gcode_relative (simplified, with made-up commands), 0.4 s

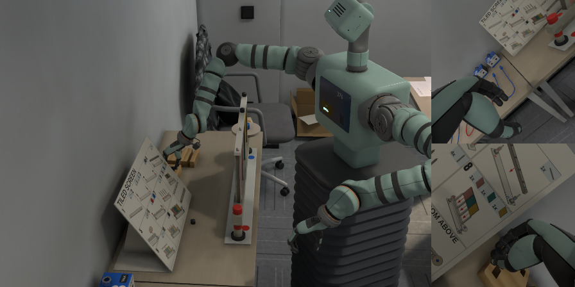R 556 -333 112, 1 0 -100, 95 -30 1, 11, tips 12 31 105, 18 56 107, 4 54 108. L 361 355 202, 0 0 -100, -92 38 0, 41, tips 13 -13 105, 18 -66 106, 4 -66 105. Base. Camera 915 1296 1146, -27 -83 -49, -94 33 -4

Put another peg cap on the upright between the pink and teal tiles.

T1 G91 G1 X-2.0 Y4.6 Z90.1 A0.2 B-0.1 C0.5 S0.0
T2 G91 G1 X0.0 Y0.0 Z0.0 A0.0 B0.0 C0.0 S40.3
